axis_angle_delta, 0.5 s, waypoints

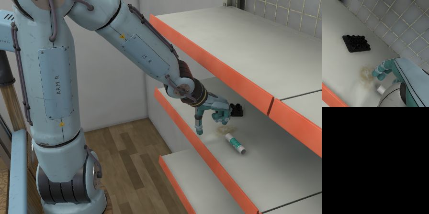R 641 33 51, 8 6 -100, 98 19 9, 68, tips 15 5 125, 23 88 125, 6 88 125, -10 40 66, -22 39 60. Camera 241 -698 588, 28 82 -49, 94 -35 -5

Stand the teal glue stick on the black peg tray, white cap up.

position: 2.3 -4.5 -0.4; rotation: -0.60 -0.24 -0.76 15.5; gripper: 6.8; thumb: 0.0 0.0 0.0; index: 0.0 0.0 0.0; middle: 0.0 0.0 0.0; little: 0.0 0.0 0.0
